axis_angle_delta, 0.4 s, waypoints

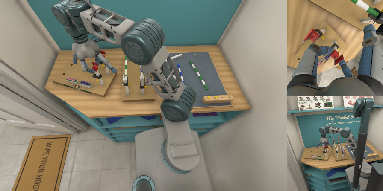R 472 387 184, 0 0 -100, -94 33 0, 31, tips 0 -25 157, 110 0 149, 0 25 158, -110 0 149. Base. Camera 7 160 673, 50 -3 -87, -5 -100 0

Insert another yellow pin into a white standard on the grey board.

position: 0.0 0.0 1.2; rotation: 0.28 -0.12 -0.95 0.2; gripper: 3.4; thumb: 0.0 -0.1 0.0; index: 1.3 0.0 -1.0; middle: 0.0 0.2 0.0; ring: -1.2 0.0 -1.0
base: 0.0 0.0 0.0
